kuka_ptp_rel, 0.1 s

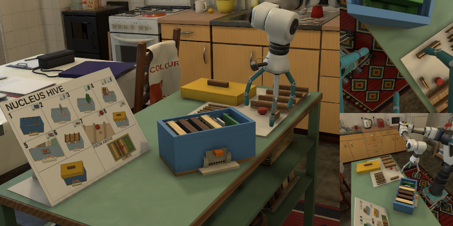R joints 107 40 -102 119 -96 87 -34, 454 -115 116, 16 -13 -98, 38 -91 18, 145, tips 0 -79 200, 68 39 200, -69 39 200. Torso joints 276. Base. Camera 31 1272 631, 47 -82 -34, -88 -48 -5

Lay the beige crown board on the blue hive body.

PTP_REL {A1 -0.28, A2 4.45, A3 -0.11, A4 0.28, A5 0.08, A6 -0.33, A7 -2.00}
GRIP(145.5)
